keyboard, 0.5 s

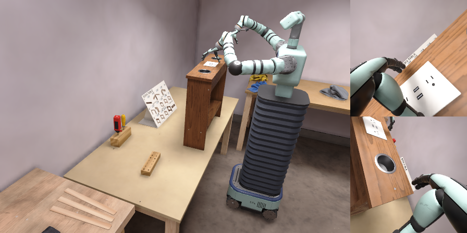R 469 411 2064, 0 100 3, -98 1 -20, 81, tips 13 -21 98, 18 99 98, 3 100 99. L 283 482 1774, 3 100 6, 93 -1 -35, 81, tips 13 20 98, 18 -99 98, 3 -100 100. Base. Camera 1787, 2 47 88, 100 -4 0

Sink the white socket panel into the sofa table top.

L> d30 r61 s11
